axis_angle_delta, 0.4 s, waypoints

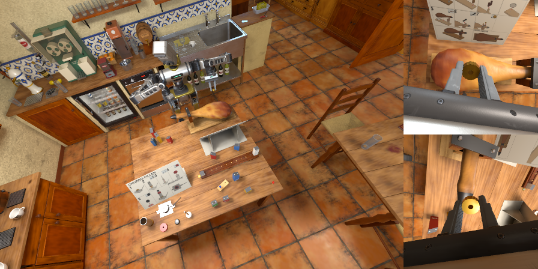R 415 -124 367, 28 9 -96, 83 49 29, 29. L 430 248 412, 50 -7 -87, -13 -99 0, 27. Base. Camera 1491 -58 1421, -55 6 -83, 31 94 -14

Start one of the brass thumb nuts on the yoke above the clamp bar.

right position: -0.4 3.2 -1.1; rotation: -0.26 0.02 0.97 37.2; gripper: 0.1
left position: 0.0 0.0 0.0; gripper: 0.0
base: 0.0 0.0 0.0
